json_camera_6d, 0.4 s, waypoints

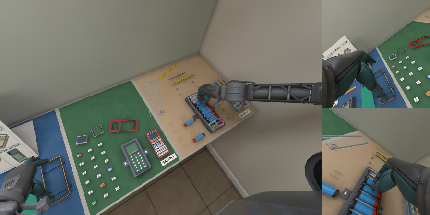R 208 -36 761, -7 49 87, -51 -77 39, 0, tips 15 37 124, 16 55 125, 6 43 74, -10 40 66. L -354 221 444, -7 49 87, 51 77 -39, 96, tips 15 12 123, 21 -106 124, 4 -106 125, -13 -107 122. Base. Camera 1499, 7 -49 -87
{"right": {"position": [0.208, -0.036, 0.761], "rotation": [-0.858, 0.412, -0.307, -0.508, -0.767, 0.392], "gripper": 0.000, "thumb": [0.015, 0.037, 0.124], "index": [0.016, 0.055, 0.125], "middle": [0.006, 0.043, 0.074], "ring": [-0.010, 0.040, 0.066]}, "left": {"position": [-0.354, 0.221, 0.444], "rotation": [0.857, -0.414, 0.307, 0.510, 0.768, -0.388], "gripper": 0.096, "thumb": [0.015, 0.012, 0.123], "index": [0.021, -0.106, 0.124], "middle": [0.004, -0.106, 0.125], "ring": [-0.013, -0.107, 0.122]}, "base": [0.000, 0.000, 0.000]}

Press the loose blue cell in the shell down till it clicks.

{"right": {"position": [0.208, -0.024, 0.781], "rotation": [-0.858, 0.412, -0.307, -0.508, -0.767, 0.392], "gripper": 0.000, "thumb": [0.015, 0.043, 0.122], "index": [0.017, 0.048, 0.124], "middle": [0.006, 0.043, 0.071], "ring": [-0.010, 0.041, 0.064]}, "left": {"position": [-0.354, 0.222, 0.444], "rotation": [0.857, -0.414, 0.307, 0.510, 0.767, -0.389], "gripper": 0.096, "thumb": [0.015, 0.012, 0.123], "index": [0.021, -0.106, 0.124], "middle": [0.004, -0.106, 0.125], "ring": [-0.013, -0.107, 0.122]}, "base": [0.000, 0.000, 0.000]}
